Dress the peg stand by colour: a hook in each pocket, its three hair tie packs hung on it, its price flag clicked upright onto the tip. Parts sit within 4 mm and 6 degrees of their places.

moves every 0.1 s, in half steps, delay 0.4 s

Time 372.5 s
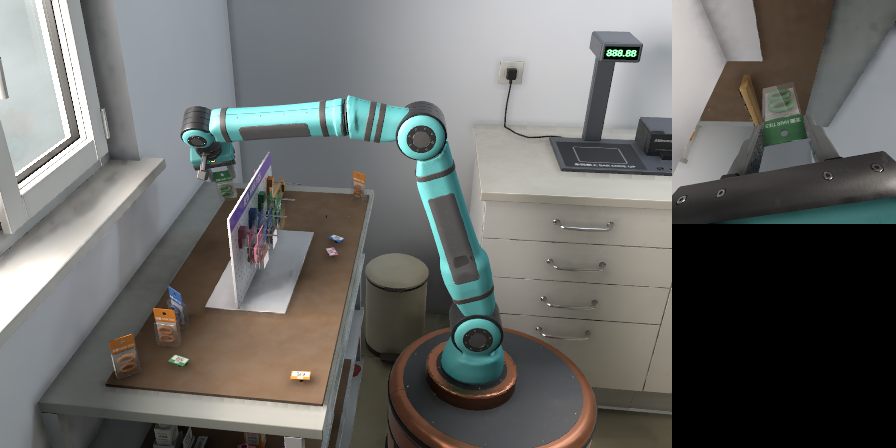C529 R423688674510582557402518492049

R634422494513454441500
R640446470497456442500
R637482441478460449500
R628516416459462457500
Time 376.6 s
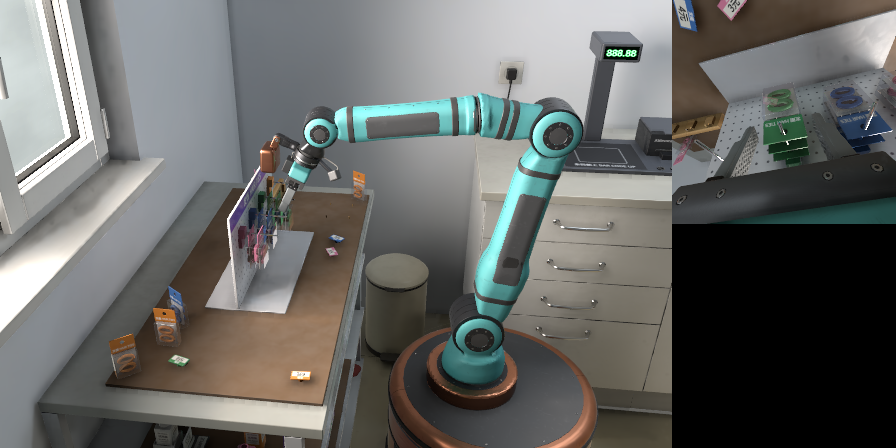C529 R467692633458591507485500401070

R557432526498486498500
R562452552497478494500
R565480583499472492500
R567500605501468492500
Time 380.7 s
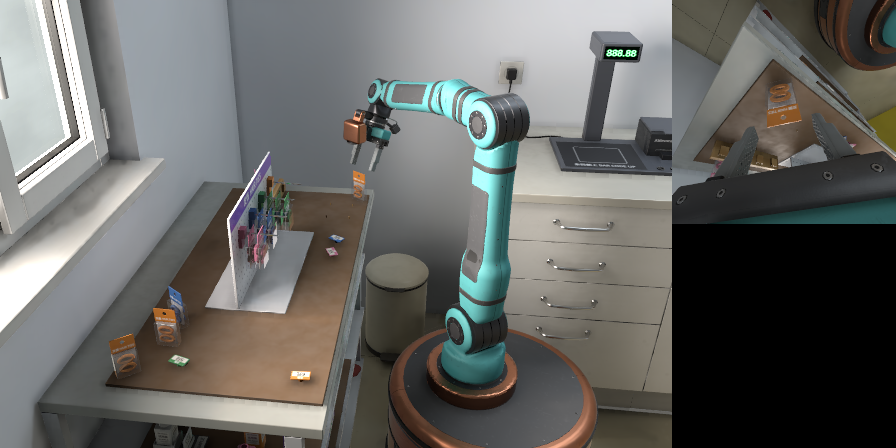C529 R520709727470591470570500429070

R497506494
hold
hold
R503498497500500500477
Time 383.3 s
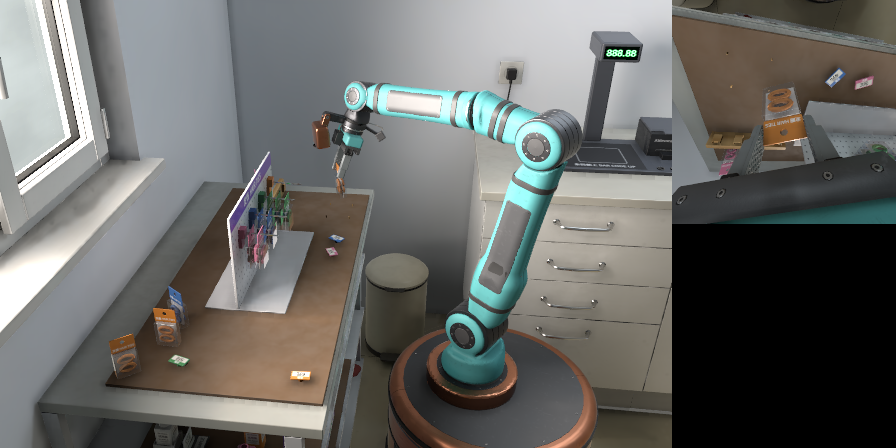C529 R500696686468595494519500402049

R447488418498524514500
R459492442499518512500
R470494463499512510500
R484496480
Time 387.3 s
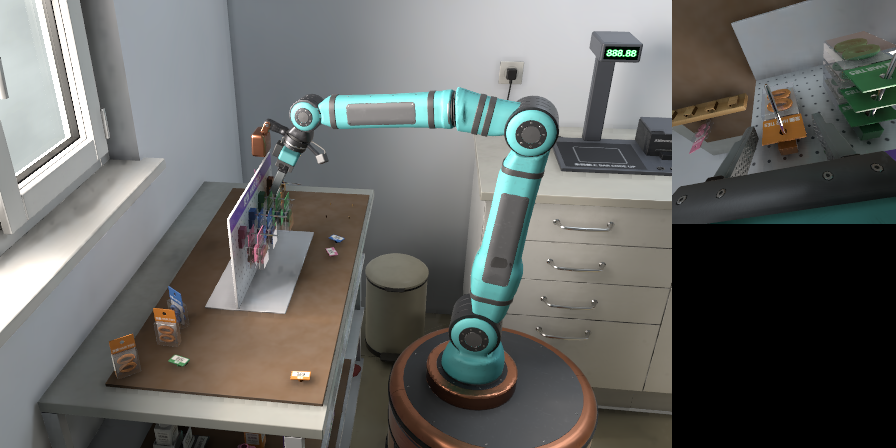C529 R459692659458591506485500401070

R534436535501488494500
R528456567502480488500
R513486605504472485500
R500510633504470484500
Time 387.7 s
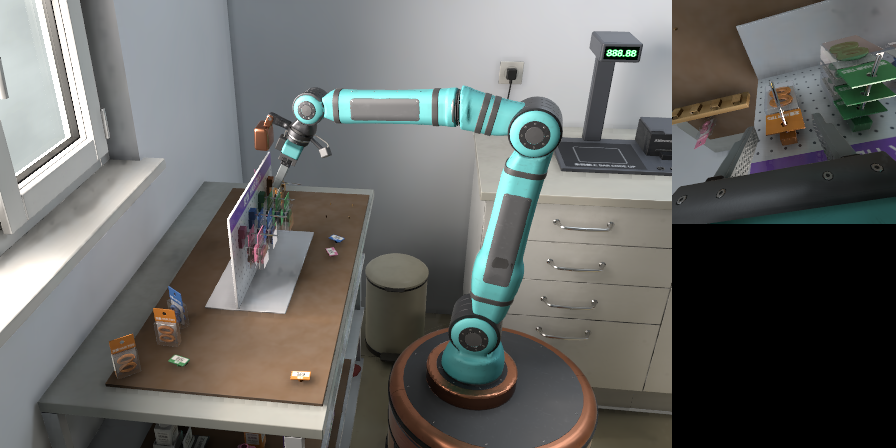C529 R462686659459591506486500401070

R483530645505472488500
R468546648504478492500
R454554642502484498500
R445560638498488504500
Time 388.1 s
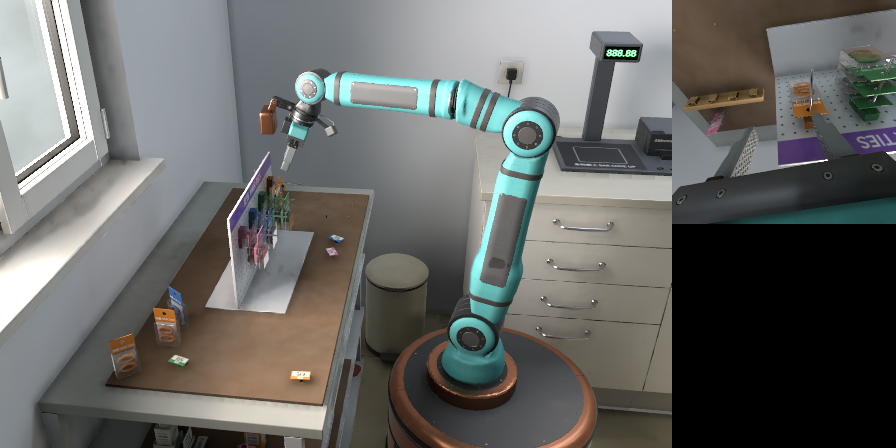C529 R465679671464593503498502400070

R438562635497492508500
R436562633497492510500
R435560629497494510500
R437558620497494510500
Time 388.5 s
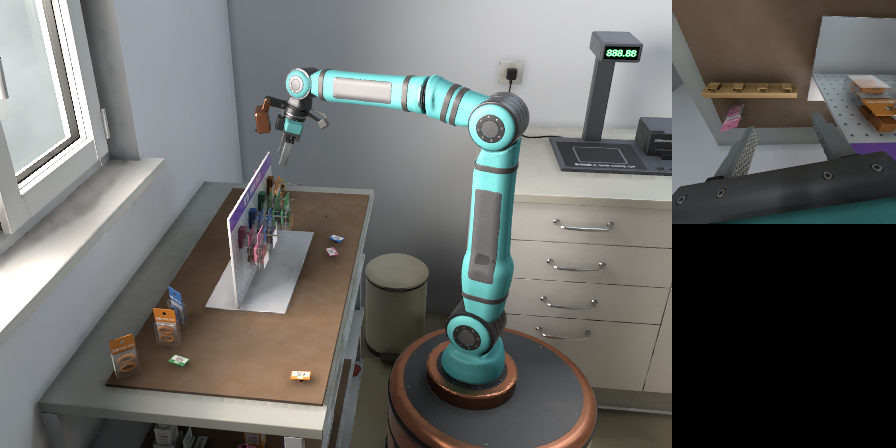C529 R459687696468595499511503401070

R444550605497494510500
R454542588498494510500
R467528563499496508500
R478518541
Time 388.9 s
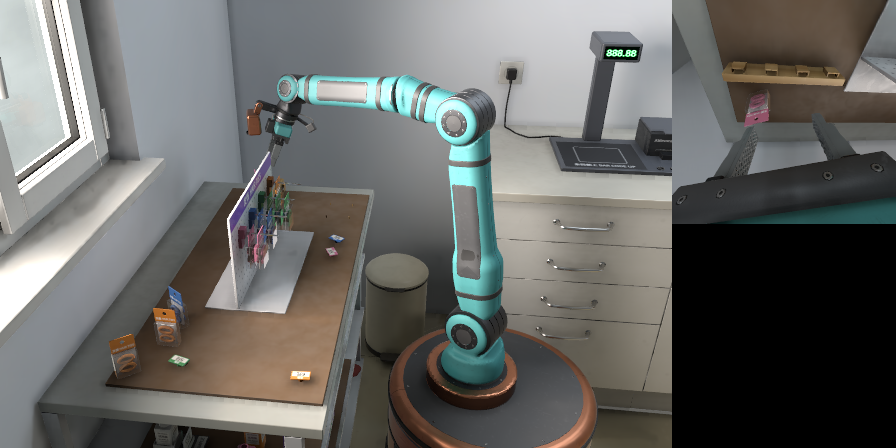C529 R448698719463593495516501401070

R488508520
R495502507
hold
hold
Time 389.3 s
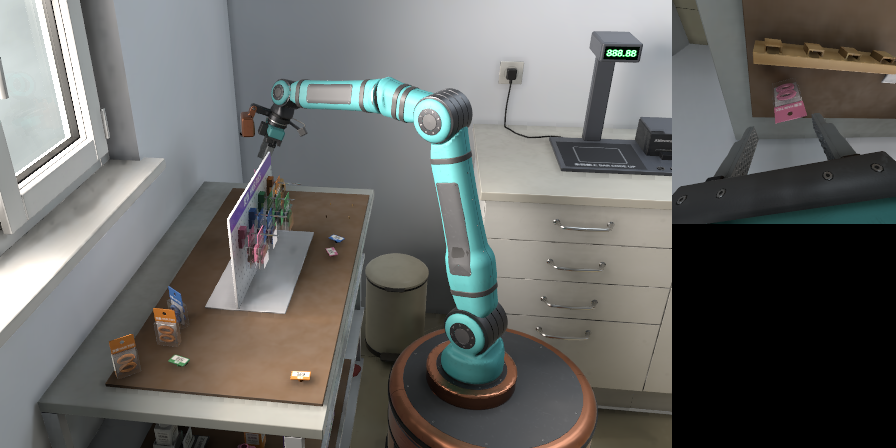C529 R440705733459591492519499402070

hold
hold
hold
R501496496
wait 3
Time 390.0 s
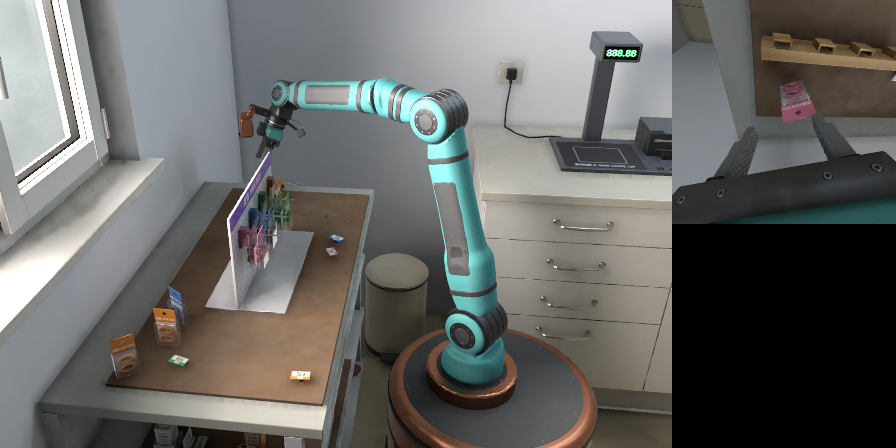C529 R439706735459591492519500402070

R503496482500496500500
R506500471502494502500
R501512464
R492526468
R483542476500498500500
R479550485
R481544492
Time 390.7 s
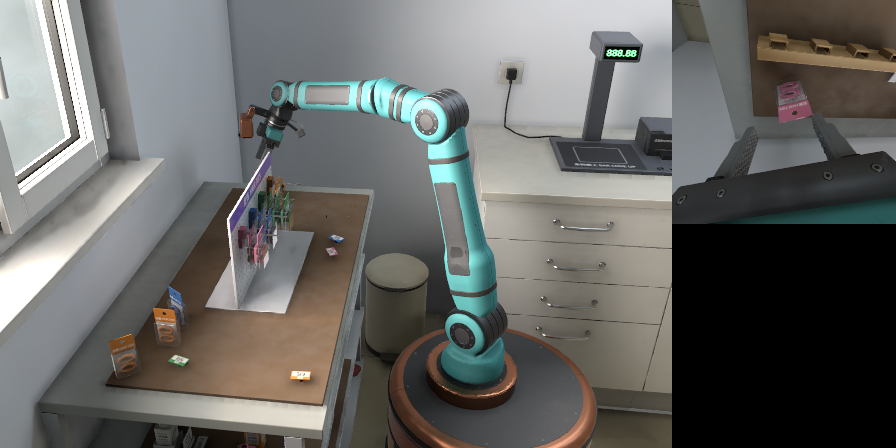C529 R439706733459591491520500402070

R487532493
R493516496
hold
hold
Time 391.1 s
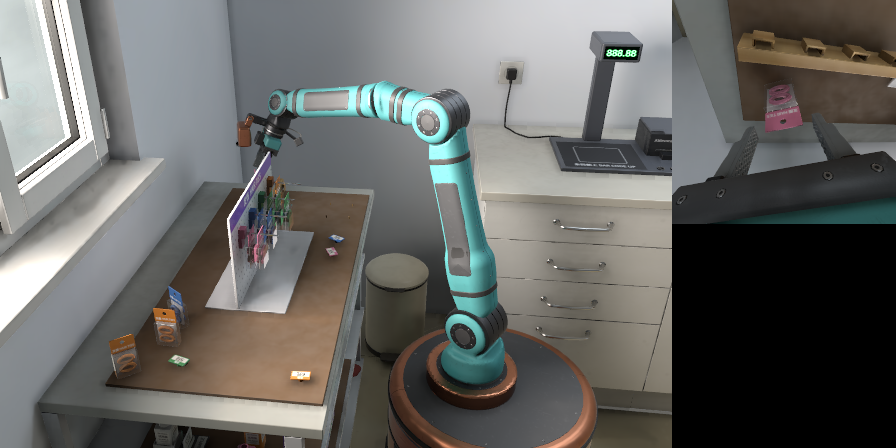C529 R437713729458590491522500402070

hold
R501498496500500500477
hold
hold
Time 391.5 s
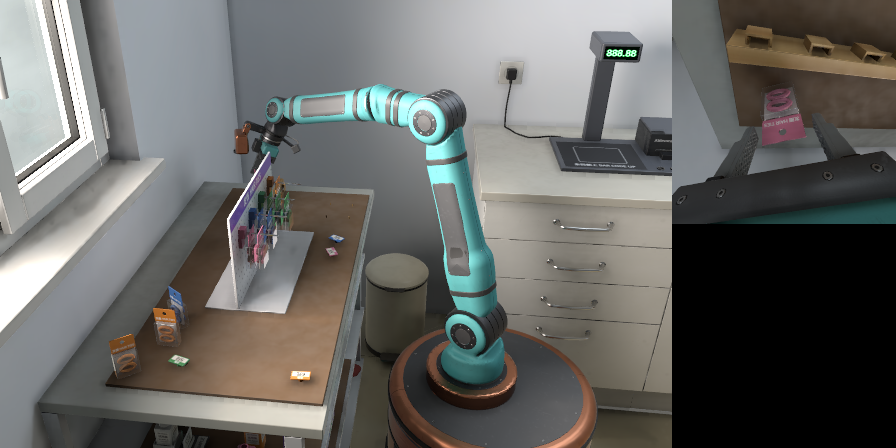C529 R435717729458590491522500402070

hold
hold
hold
R500480498
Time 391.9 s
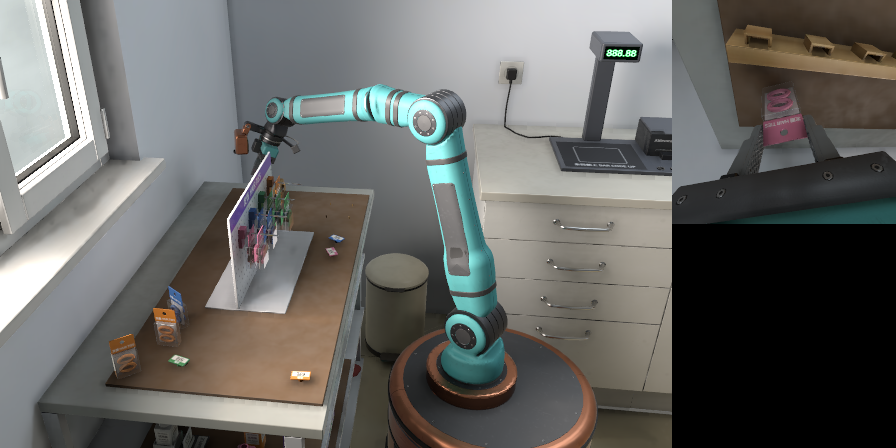C529 R435717728458590491522500402049

R503460497
R508430490500502498500
R519408478503504497500
R539400451506508491500
R561402423509512486500
R581416400510516482500
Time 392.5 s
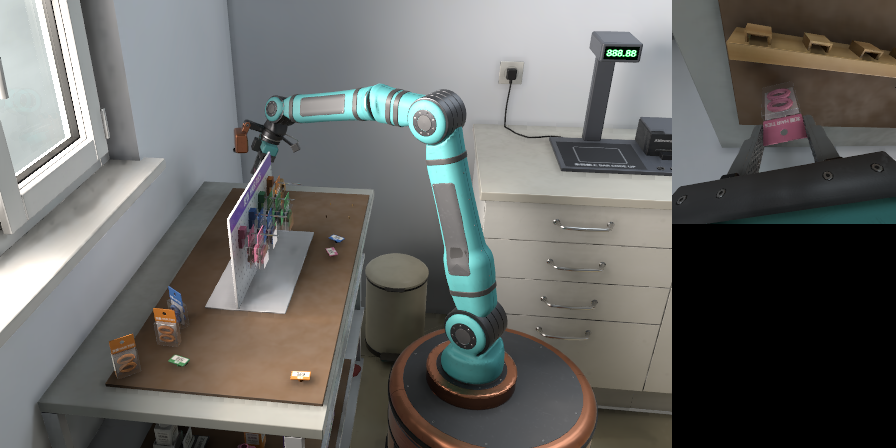C529 R435715728458590491522500402049

R592428387510518479500
R596438381509518479500
R599448378509516477500
R599454375509514475500
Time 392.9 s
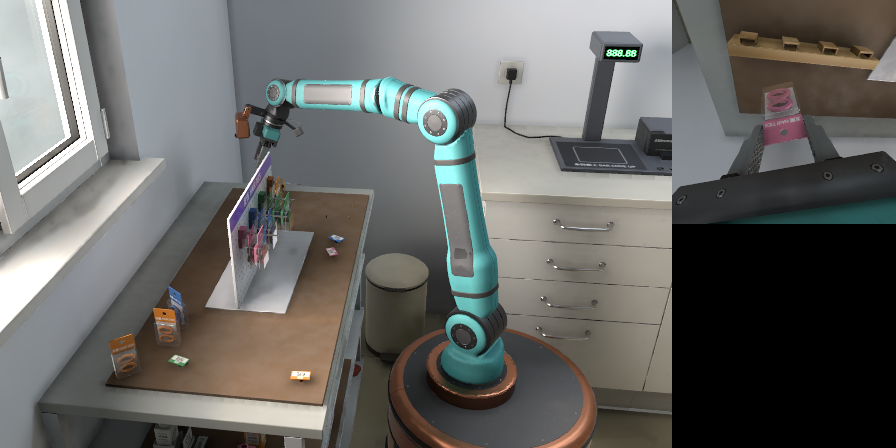C529 R440700722462592495518502402049

R599460372510514475500
R598464370510512475500
R594470366509512474500
R586478360509510476500
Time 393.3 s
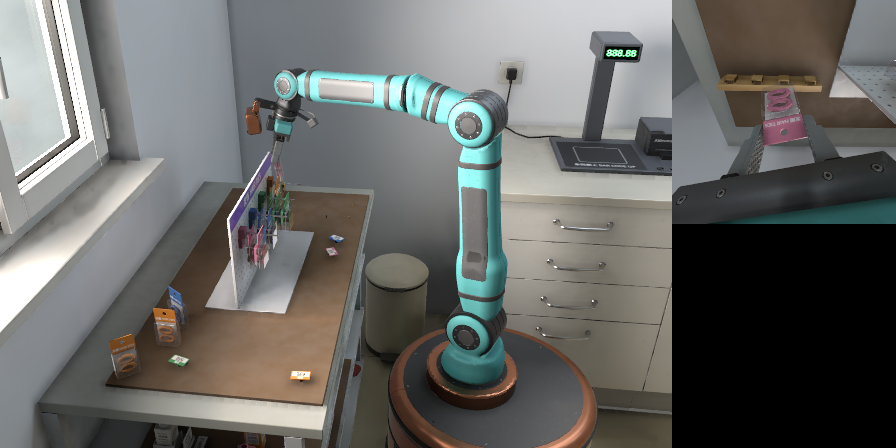C529 R456689702473596504508506401049

R574486353506510480500
R561496348504510486500
R547504344502510494500
R529512339500510502500
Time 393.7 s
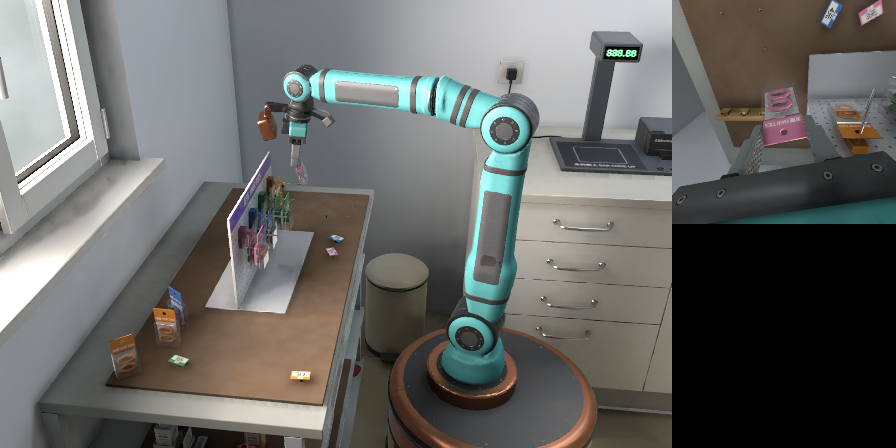C529 R473683681488599511502512401049

R514518335496510510500
R498522334493510516500
R487524335492508523500
R477526335488506527500
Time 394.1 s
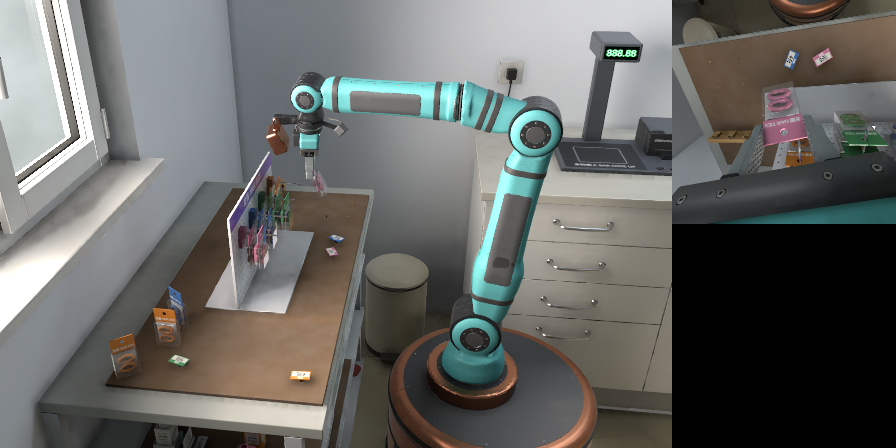C529 R483681659498599516497516401049

R471526336487504530500
R463524339488502532500
R456524348488500534500
R455520367491500534500
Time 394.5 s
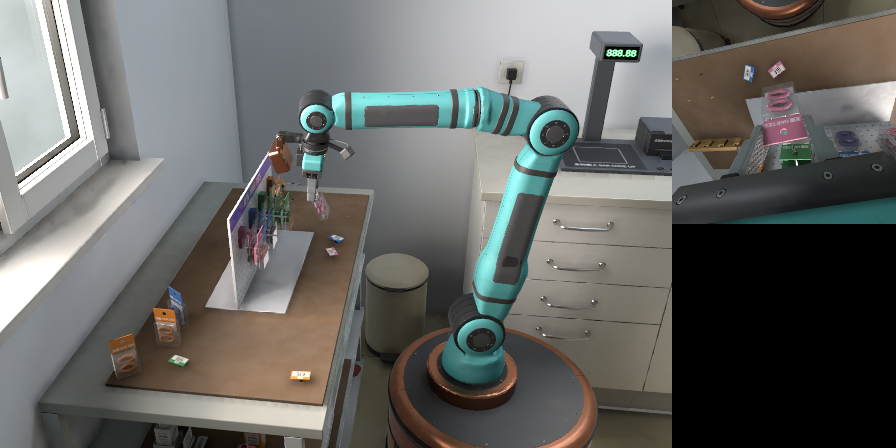C529 R484685628491598515490514402049

R458516391492500529500
R468510418493498523500
R475506445495498517500
R485502468496498511500
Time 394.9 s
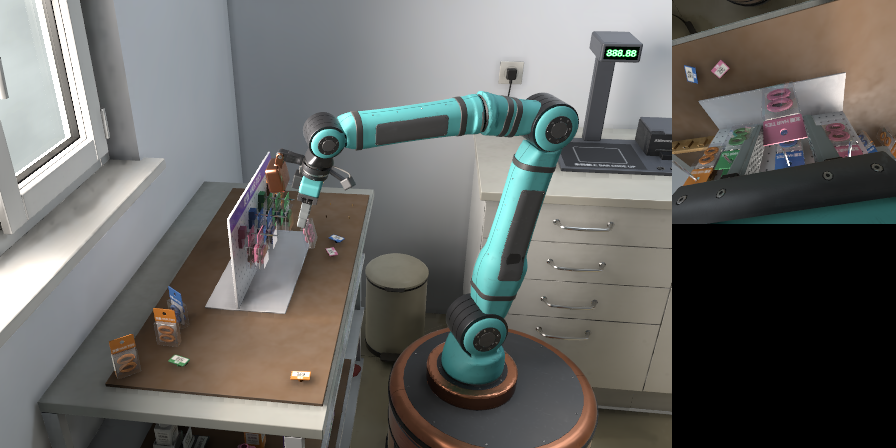C529 R478689601474596511486507401049

hold
R499498494
hold
hold
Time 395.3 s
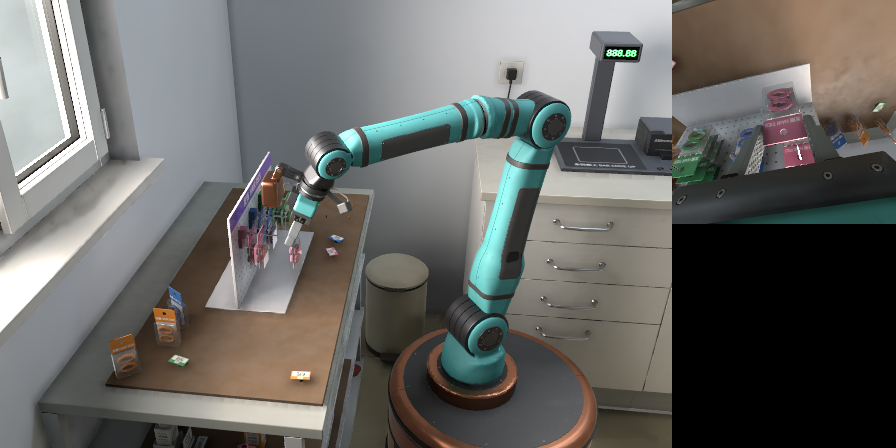C529 R472692586460591508486502401049

hold
hold
R502498502
R503498504
hold
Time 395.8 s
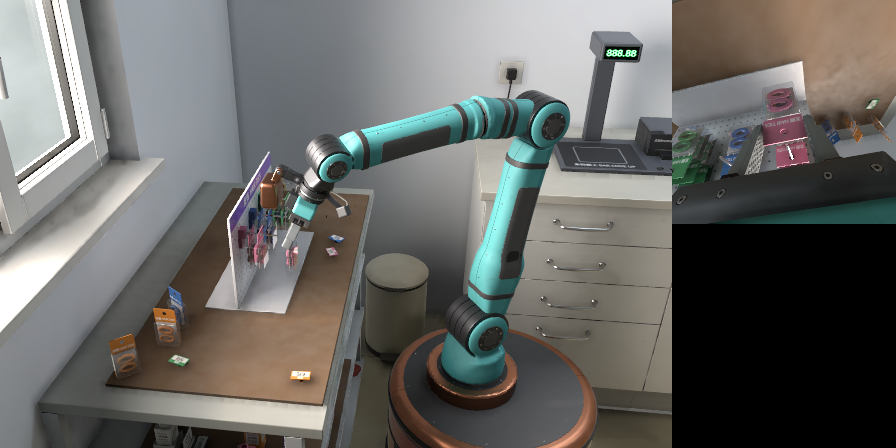C529 R471692584458591506486500401049

R503498504
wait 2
R502498500
hold
R494498501
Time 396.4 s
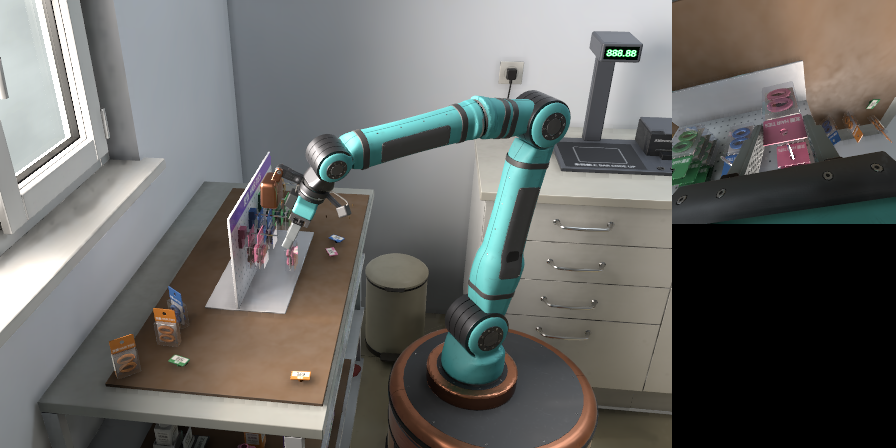C529 R471692585458591506486500401049

R482496503500502500500
R472496504
R466494505
R464494505
R463494508
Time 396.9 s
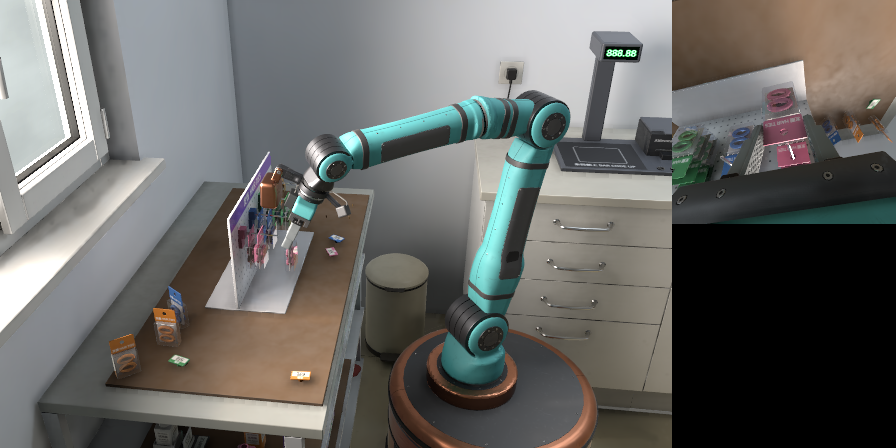C529 R471692585458591506486500401049

R465498507
R468500505
R480500503
R490500502
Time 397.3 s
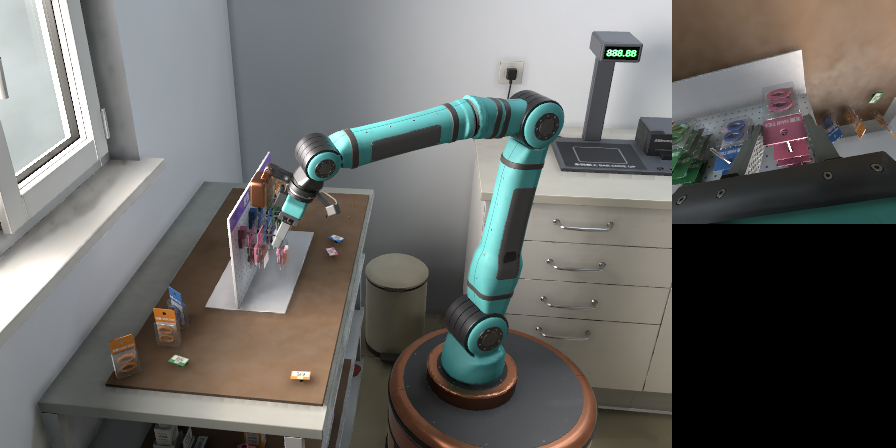C529 R465692585458591506485500401049

hold
hold
hold
R502498502500500500521
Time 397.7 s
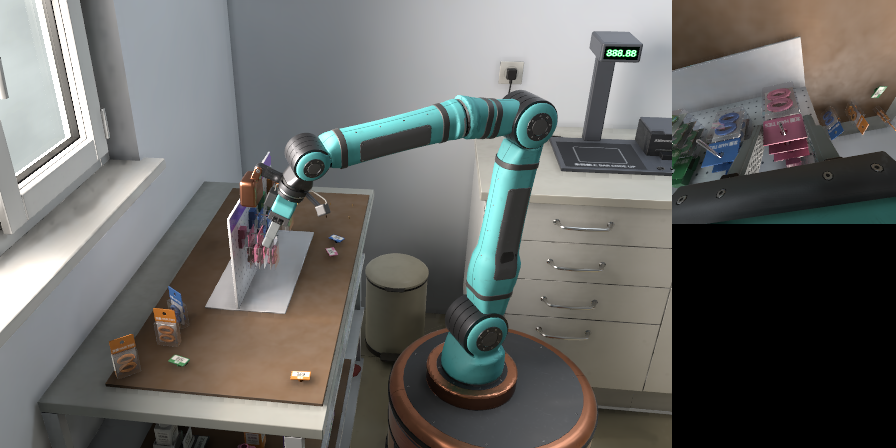C529 R460692586458591507485500401049

hold
hold
hold
hold
hold
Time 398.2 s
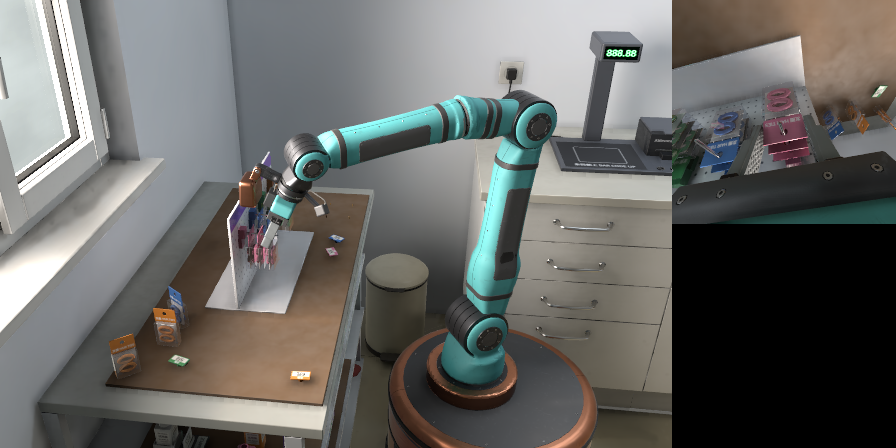C529 R459692586458591507485500401059

R504494499
R508482499
R516466498
R526444496498504500500
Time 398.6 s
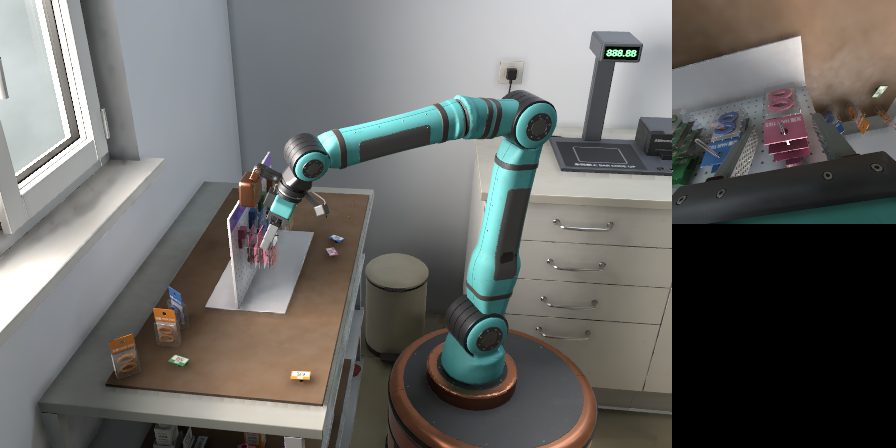C529 R459692586458591507485500401070

R531428491497510496500
R522430482495524493500
R503446471493540485500
R479466459490560480500
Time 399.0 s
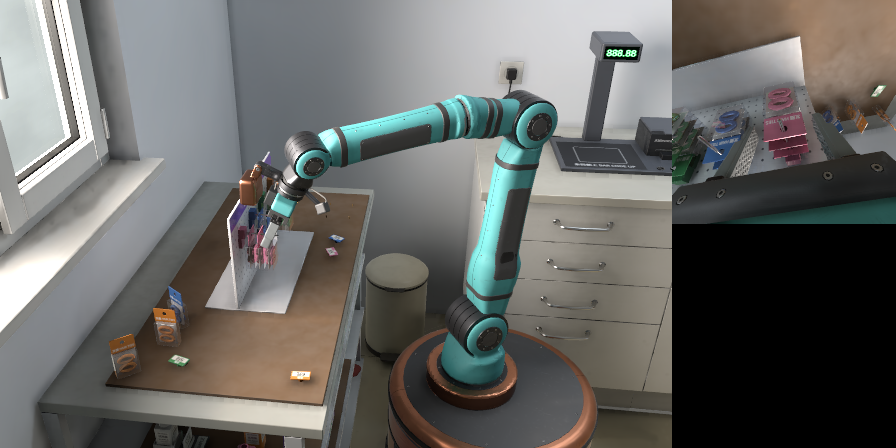C529 R460690586458591507485500401070

R461482449489574474500
R446496442488582475500
R435506439491586473500
R427516444494588477500
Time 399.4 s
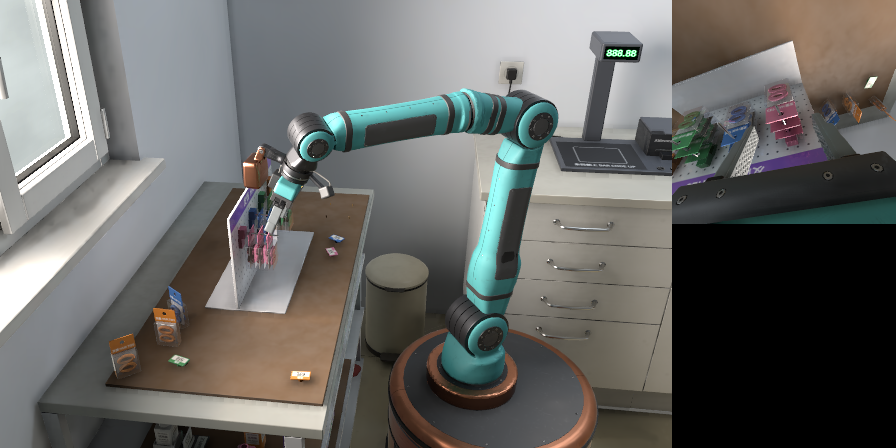C529 R464679583462592509473498404070

R423522451498588480500
R417530458503588484500
R413536465509588487500
R405544472511588490500
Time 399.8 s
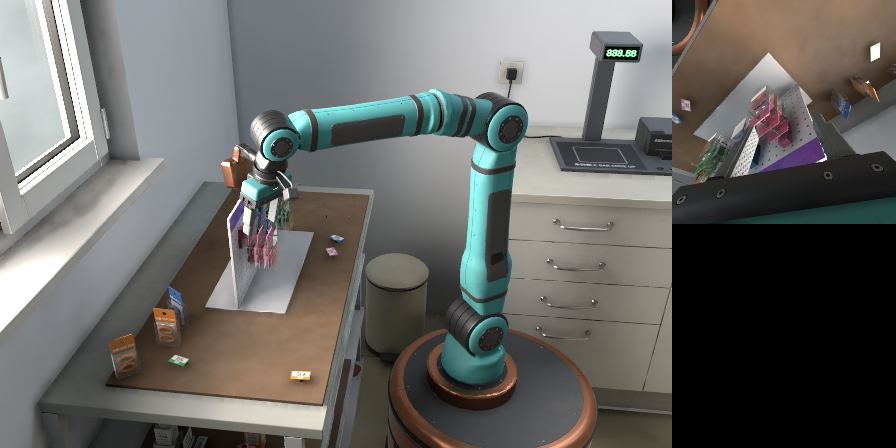C529 R455677574482597515433499426070

R399550480514586494500
R397558487516586499500
R396564493516584505500
R401566494515582507500
